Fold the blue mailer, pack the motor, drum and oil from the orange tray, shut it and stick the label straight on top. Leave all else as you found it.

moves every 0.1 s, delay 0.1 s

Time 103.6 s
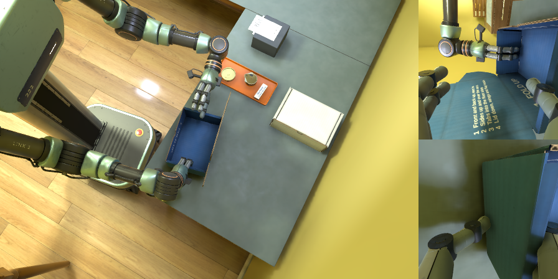C574 R475795302516592535525462589010t500495643i512522644m488522645e390743305 L489764350471518406511598515103t500560645i512440647m488440647e429743424

R500497503505499499500t500501500i500499500m500499500
R501498504500500500500t500501500i500499500m500499500
R501500505495500501500t500502499i500499500m500499500
R501501505495500501500
R501501504498500501500
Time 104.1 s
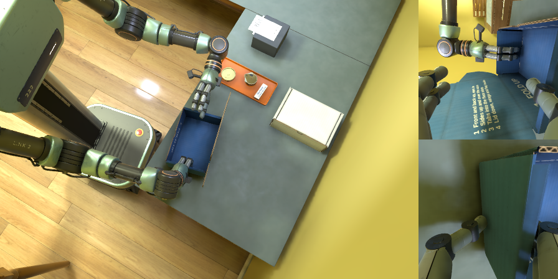C574 R475794303516593533525464590016t500490645i512523645m488523646e390742307 L489764350471517406511598515103t500560645i512440647m488440647e430743424

Rt500507497
R500501502t500508497i500498499m500498499
Rt500505498i500500501m500499500
R500501501t500513494i500492499m500492498
Rt500521489i500485496m500485496
R500501500502500500500t500524486i500483494m500483494
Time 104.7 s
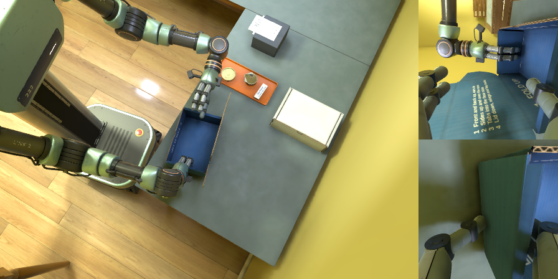C574 R475794303515593533525464590013t500491645i512521645m488521645e390742306 L489764350471517406511598515103t500560645i512440647m488440647e430743424

R500501500504500499500t500523487i500485495m500485495
hold
R500500502m500487496
hold
R500500502
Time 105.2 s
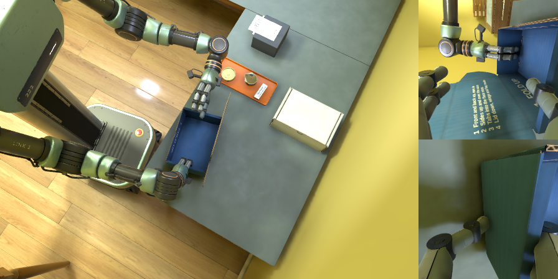C574 R475795303516592535525462589006t500494643i512517644m488517644e390743305 L489764350471517406511598515103t500560645i512440647m488440647e430743424

hold
Lt500517495
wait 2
L499501501
L499495501
L499487501
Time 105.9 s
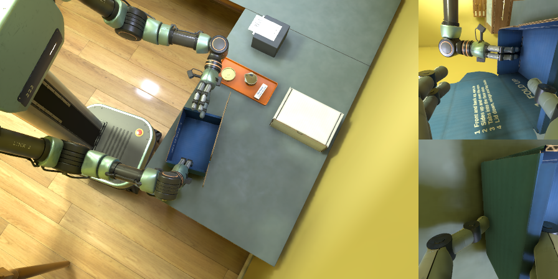C574 R475795303516592535525462589005t500494643i512517644m488517645e390743305 L489762350471518406511598515109t500566644i512440647m488440647e429743424

L495483501499502501500t500510497
L478485498497510504500t500504499
Rt500520489i500487495m500486495 L461491491495517507500t500493503
L461496475496515506500t500487504
L472500461498509503500t500488504
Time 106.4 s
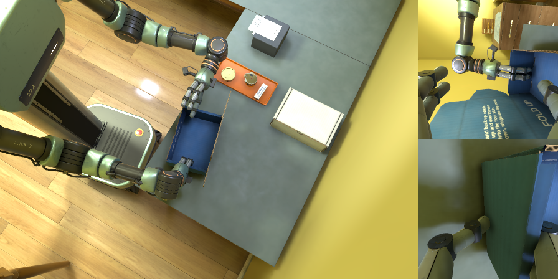C574 R475795303516592536525461589005t500495644i512517644m488517645e390743305 L477757346454510412505600509113t500570644i512440647m488440647e427745419

L480501453t500492502
L484501451
L485501450500500500500
L485502450
L486503452
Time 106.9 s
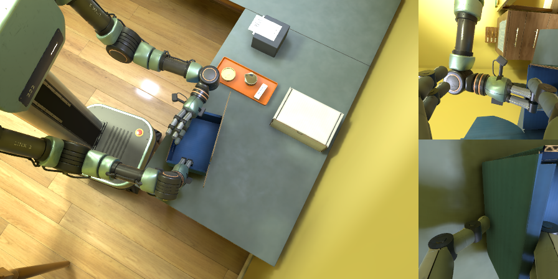C574 R475795303516592536525461589005t500495644i512517644m488517645e390743305 L467758320451508414504600507105t500562645i512440647m488440647e423744400

L486504455
L491507472
L497509491
L499509501
L499508502
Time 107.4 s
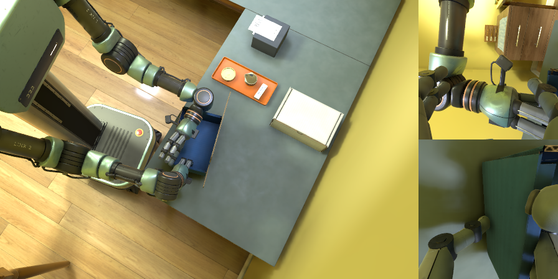C574 R475795303516592536525461589005t500495644i512517644m488517645e390743305 L463762307451508414504600507104t500561646i512440647m488440647e422742392

L499506501
Rt500520489i500486495m500484494 L499503501
Lt500507499
Lt500508499
Lt500509498
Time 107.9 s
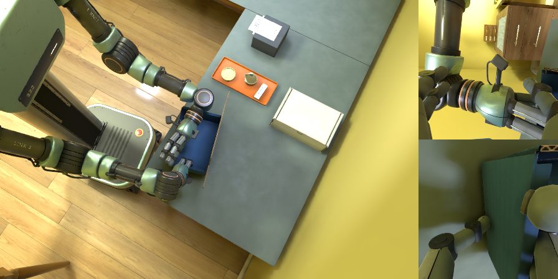C574 R475795303516592536525461589005t500495644i512517645m488517645e390743305 L463763307451509413504600507100t500557647i512440647m488440647e422742392

Lt500510498
R498497501
Lt500511498
R498497501 Lt500512497
hold
Lt500513497
Lt500513496
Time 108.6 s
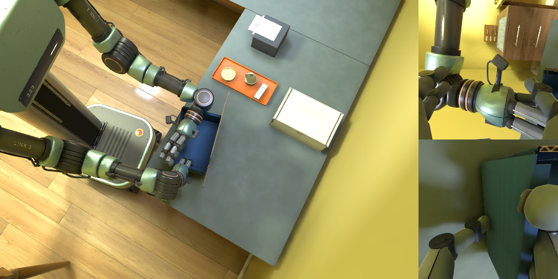C574 R475795303516592535525462589005t500495644i512517645m488517645e389743306 L463763307451508413504600507101t500558646i512440647m488440647e422742392

L499504502t500514496
L500507502
L500510503t500515496
L500511504t500517496
L500513504t500520496
L500514504t500523495
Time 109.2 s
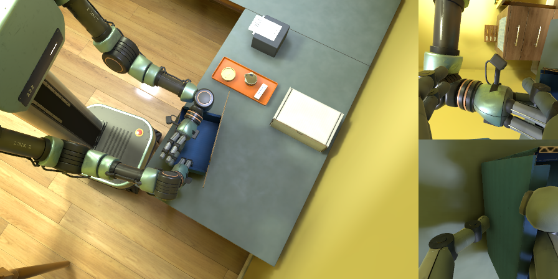C574 R475795303516592535525462589005t500495644i512516645m488517645e390743305 L464764307450508413504600507096t500553646i512440647m488440647e423741393

L499514504t500526494
Lt500530492
L499512504t500534491
Lt500536490
Rt500520489i500485494 L499511503t500539489
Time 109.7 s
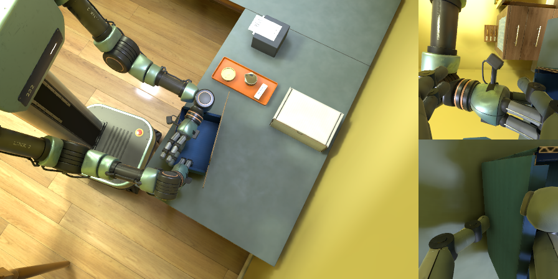C574 R475795303516592535525462589005t500495644i512516645m488517645e390743305 L464765308451507413504600506091t500548647i512440647m488440647e424741393

Lt500541487
Lt500543486
Lt500543485
Rt500518490i500486493
Rt500513494i500489495m500488495 L500514504t500540486
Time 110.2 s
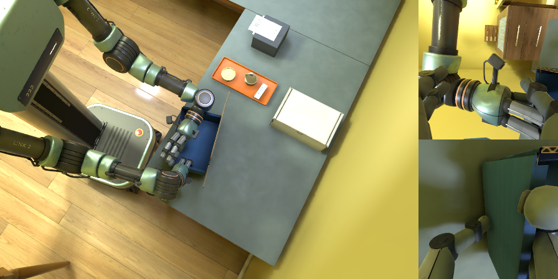C574 R475795303516592535525462589005t500495644i512517645m488517646e390743305 L464765308450507413504600506096t500553647i512440647m488440647e424741393

Rt500509496i500492496m500491496 L500516504t500539486
Rt500507497i500494497m500493497 Lt500538486
Rt500506498i500495498m500494498 L500516504
Rt500505498i500496498m500495498 Lt500538486
Ri500497499m500496498
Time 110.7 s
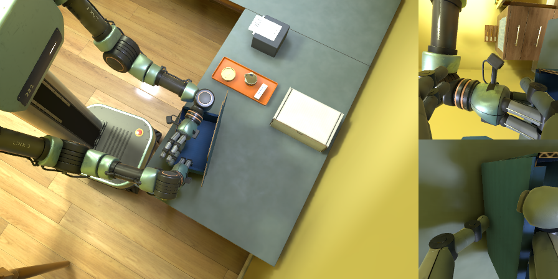C574 R475795303516592535525462589006t500494645i512517645m488517646e390743305 L464765308450507413504600506094t500551647i512440647m488440647e424741393

Lt500538487
Rt500505498i500498499m500497499 Lt500537487
hold
hold
hold
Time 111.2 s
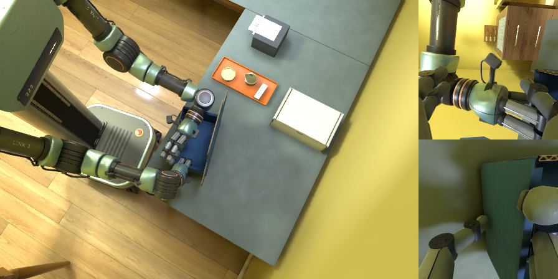C574 R475794303516592535525461589008t500493646i512518646m488518646e390743305 L464765308450508413504600506094t500551646i512440647m488440647e424741393

Ri500498499
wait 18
Rt500503499i500499500m500498499 Lt500511498i500504500m500504500
Rt500501500m500499500 Lt500494500i500511500m500510500
Rt500499500i500501500m500501500 Lt500493501i500511500m500511500
Rt500498500i500502500m500502500 Lt500499501i500511500m500511500
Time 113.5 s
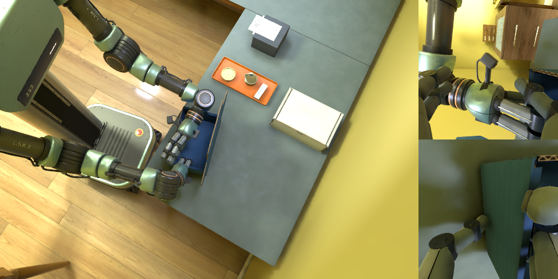C574 R475794303516592536525461589009t500492646i512518646m488519646e390743305 L464768308451509413504600508074t500539645i512448647m488448647e424741393

Rt500496500i500504500m500504500 Li500511500m500511500
Rt500494500i500505500m500505500 Lt500505500i500505500m500504500
Rt500484499i500508500m500507500 Lt500509500i500505500m500504500
Rt500487499i500505500m500504500 Lt500504500i500501500m500500499
Ri500501501m500500501 Lt500506500i500503500m500503500
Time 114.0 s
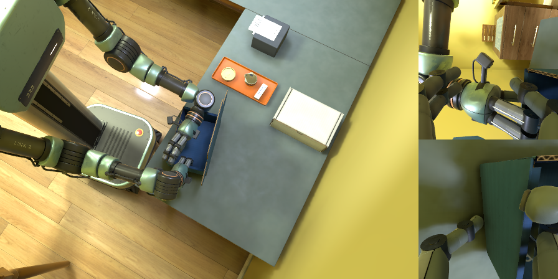C574 R475794303516592536525461589030t500479645i512526646m488525646e389743305 L464768308451509413504600508064t500538645i512457647m488457647e424741393

Rt500497500i500497501m500497500 Lt500506500m500502500
Lt500507500
Rm500499500 Lt500508500
L499499501t500509500
L498491500t500510500
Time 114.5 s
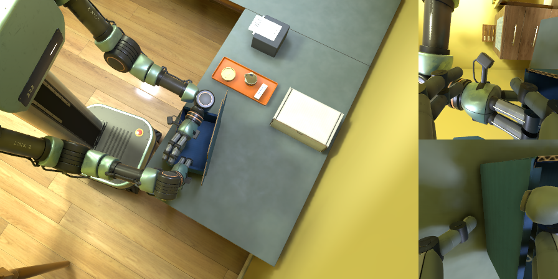C574 R475794303516592536525461589030t500476645i512523647m488523647e389743305 L464768308451509413504600508063t500539645i512459647m488459647e424741393

R499496500 L498483499t500509500
R499483500 L499478500t500503500
R499469500 L500479505t500497500
R499460499 L503483518t500495500
R498456496 L507487531
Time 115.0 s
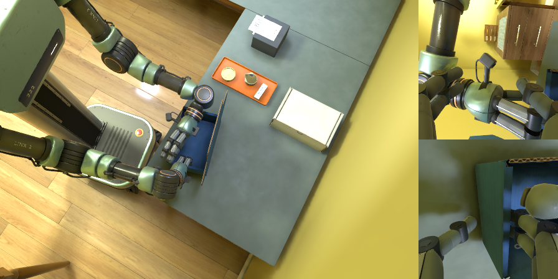C574 R475783303516592536525461589030t500476645i512523647m488523647e390742306 L465759311451509413504600508068t500544645i512459647m488459647e421743395

R497454491 L511491544
R492458483 L512493553500501499500
R481475471500500499500 L509497557504502495500
R469494466501501498500 L503502556508504491500
R457502471501502497500 L499504557510505489500
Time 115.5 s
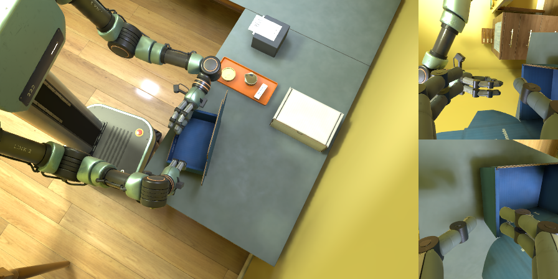C574 R467767291518592536525461589030t500476645i512523647m488523647e387743295 L471757339449518416512598514066t500542645i512459647m488459647e424746413

R452503485501502497500 L499503556510505488500
R450503503500502497500 L500503558511505488500
R451502516500501497500 L500503558510505489500
R449503519500501497500 L501505559510505489500
R454502515501501498500 L501505557510504489500
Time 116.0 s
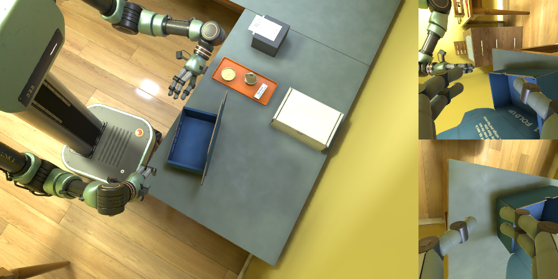C574 R441769293525590535525459588030t500476645i512523647m488523647e358752293 L472760370450544426535589530066t500542645i512459647m488459647e425744436

R472501508501501499500 L503506555511504488500
R490501502 L506509555511505488500
L510512554511505489500
L512514555511505489500
L512514553510505489500
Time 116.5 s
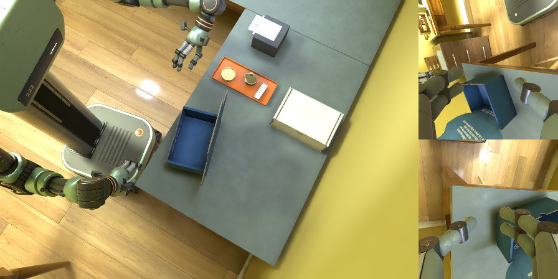C574 R434769295526590535526458587030t500476645i512523647m488523647e350753292 L476765398456566439554574541066t500542645i512459647m488459647e426737453

L511514552510504489500
L510514552511504488500
L511514552511504488500
L512514552511505488500
L513514552512505488500
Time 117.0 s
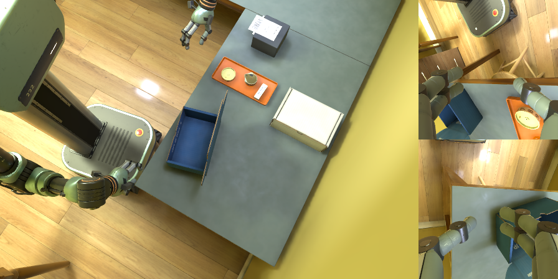C574 R434769295526590535525458587030t500476645i512523647m488523647e350753292 L485775430469586459573549548066t500542645i512459647m488459647e424726469

L515515552513505487500
L516515550513505486500
L517515550513505485500
L517515549513505485500
L517515549513505486500
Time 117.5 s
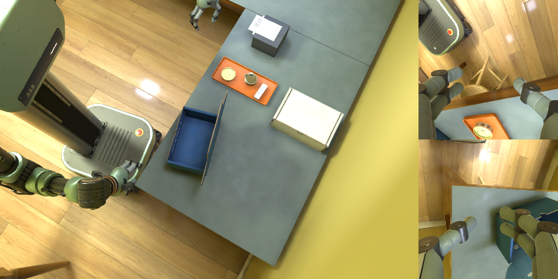C574 R434769295526590535525458587030t500476645i512523647m488523647e350753292 L494783455488597480585520548066t500542645i512459647m488459647e422720476

L516513545512505487500
L508507526508503492500
hold
L499499499501500499500
hold
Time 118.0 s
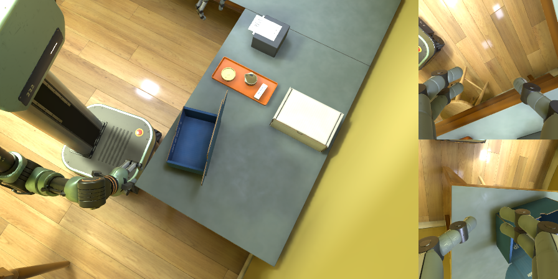C574 R434769296526590535525458587030t500476645i512523647m488523647e350753292 L500788471503600494590500544066t500542645i512459647m488459647e420717480

hold
hold
R499500499 L499498499
hold
R498500498
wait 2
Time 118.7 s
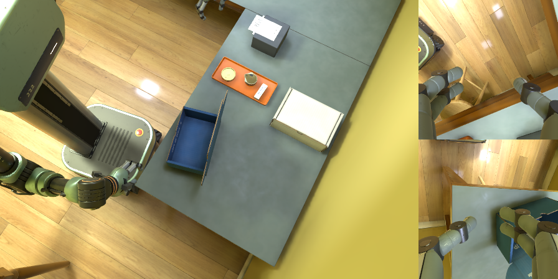C574 R434769295526590535525458587030t500476645i512523647m488523647e350752292 L500788471503600494590500545066t500542645i512459647m488459647e420717480

hold
R499497500 L498496499
R499490500e501491501 L498489499e500491500
R499482500e500482501 L499481500e500482499
R499476499e501477500 L499475500e500477500
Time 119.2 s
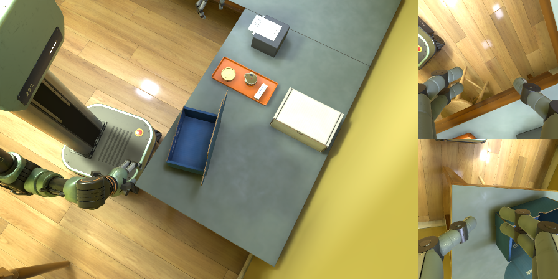C574 R434765295526590535525458587030t500476645i512523647m488523647e350749292 L500784471503600494590500544066t500542645i512459647m488459647e420713480

R498474499e502478498 L498473499e500477501
R499474499e502479498 L499474499e500477501
R499477499e501479500 L499477499e500479500
R499484499e498480502 L499483499e500483497
R499492500e497486503 L499491499e500490496
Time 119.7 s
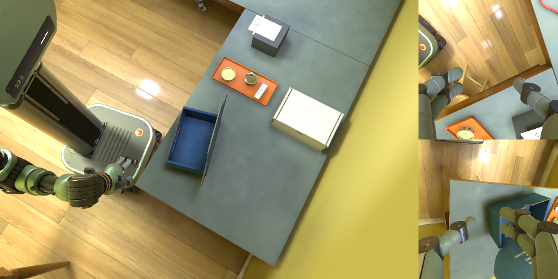C574 R434753295526590535525458587030t500476645i512523647m488523647e350737291 L500772470503600494590500545066t500542645i512459647m488459647e420701480

hold
hold
L499498500
hold
hold
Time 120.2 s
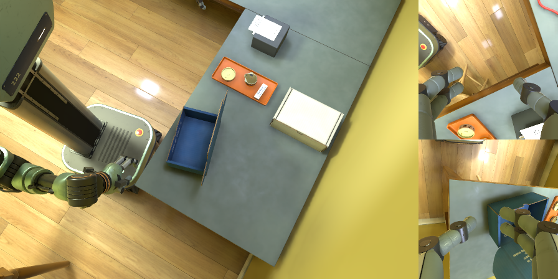C574 R434753295526590535525458587030t500476645i512523647m488523647e350736292 L500771470503600494590500545066t500542645i512459647m488459647e420701480

R498499499 B502499493
B505497479
B508495461
B511493447
B514491438
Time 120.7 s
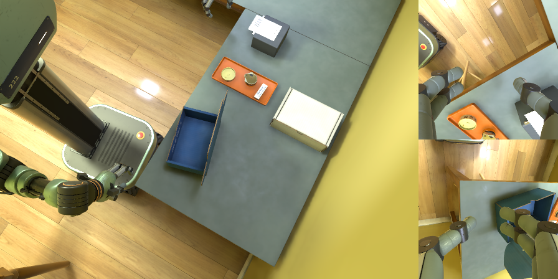C574 R428752284530590532535458584030t500476645i512523647m488523647e344735289 L512771452502600493594500535066t500542645i512459647m488459647e434701469

B515490434
B514491435
B513492442
B510494452
B507496467
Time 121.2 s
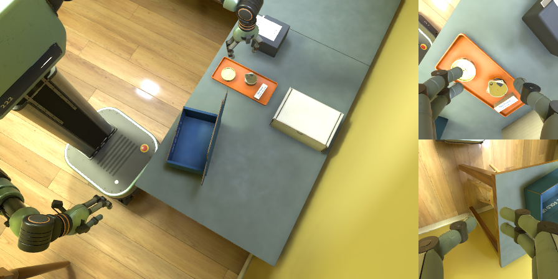C574 R412753262536590525552458574030t500476645i512523647m488523647e331735286 L531771406500600494599500513066t500542645i512459647m488459647e458700441

B503498483
hold
hold
hold
hold
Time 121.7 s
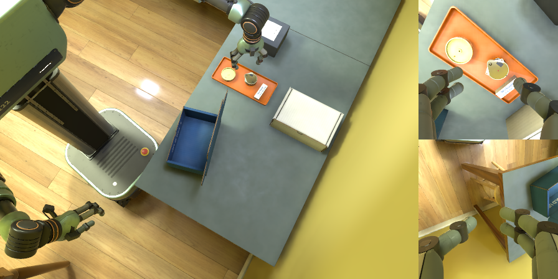C574 R409752260537590524554458573030t500476645i512523647m488523647e329735286 L533771401500600493599500510066t500542645i512459647m488459647e461700438

hold
hold
hold
hold
L503511497t500501500i500499500m500499500
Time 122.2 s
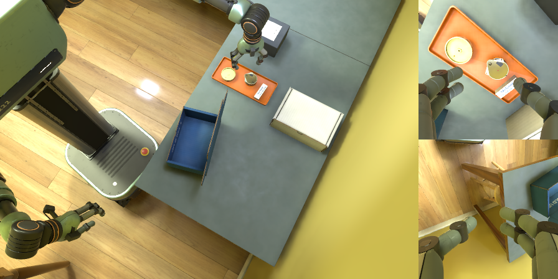C574 R409753260537590524555458573030t500476645i512523647m488523647e329735286 L533771401500600493599500510066t500542645i512459647m488459647e461700438

L508524493
L509531490
L508530491
L504530494
L501529497
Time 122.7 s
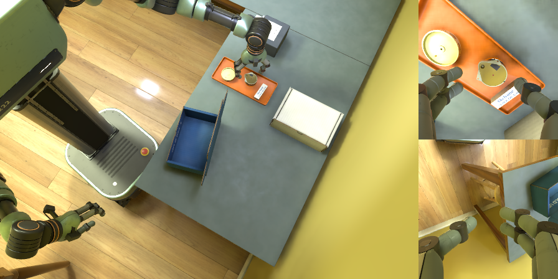C574 R409753260537590524555458573030t500476645i512523647m488523647e329736286 L537787397500600493599501510067t500543645i512459647m488458647e462711423

L499523499
L499516500
L500507500500500499500
L499501500
hold
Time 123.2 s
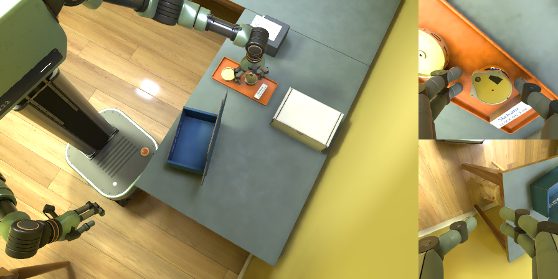C574 R409753260537590524555458573030t500476645i512523647m488523647e329735286 L538795396500600493599500510067t500543645i512459647m488458647e463713417

hold
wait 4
Lt500495500i500505500m500505500
hold
Lt500495500i500505500m500505500
Lt500495500i500505500m500505500
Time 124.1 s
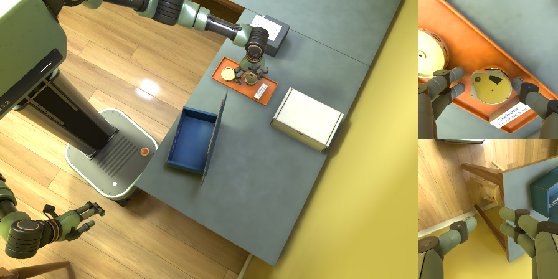C574 R409753260537590524555458573030t500476645i512523647m488523647e329735286 L538795397501600493599500510059t500539645i512463647m488462647e463713418

Lt500495500i500505500m500505500
Lt500500501i500505500m500505500
Lt500502500i500505500m500505500
Lt500502500i500505500m500505500
Li500506500m500506500
Li500506500m500506500
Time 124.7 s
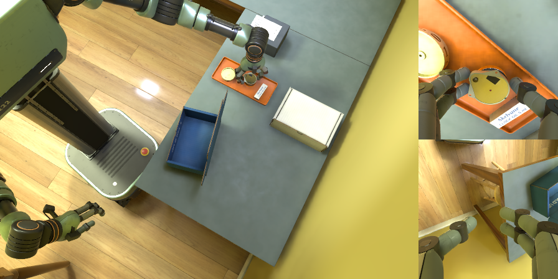C574 R409753260537590524555458573030t500476645i512523647m488523647e329735286 L538795397501600493599500510050t500537646i512470647m488470647e463713418

Li500506500m500506500
Li500506500m500506500
Li500506500m500506500
Lt500498499i500501499m500501499
Lt500493499i500503499m500503499
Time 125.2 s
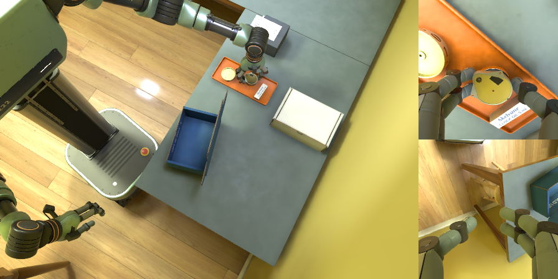C574 R409753260537590524555458573030t500476645i512523647m488523647e329735286 L538795397501600493599500510045t500539646i512477647m488477647e463713418

Lt500488498i500505498m500505498
Lt500487498i500508498m500508498
Lm500509497
L499496501i500509497m500510497
L499492501
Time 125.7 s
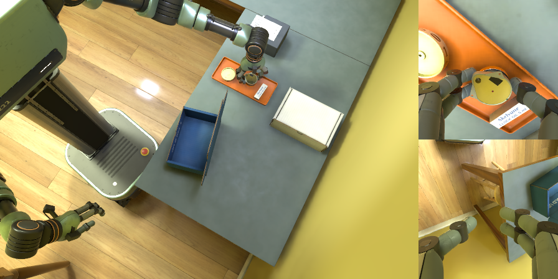C574 R409753260537590524555458573030t500476645i512523647m488523647e329736286 L538794397501600493599500510041t500536645i512478646m488477647e463713418

L495479498500498500500i500507498
L489460494500495500500
L478455489500490499500
L464462481500484500500
L453471475500479501500
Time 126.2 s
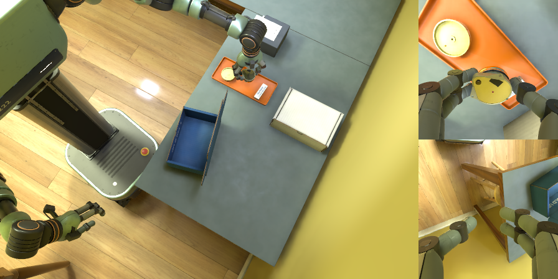C574 R409753260537590524554458573030t500476645i512523647m488523647e329735286 L531780393502600493598499521041t500536645i512479646m488477646e460709429

L451474474499475500500
L453477476499473500500
L452478479499469501500
L456482479500468501500
L457487471500469501500
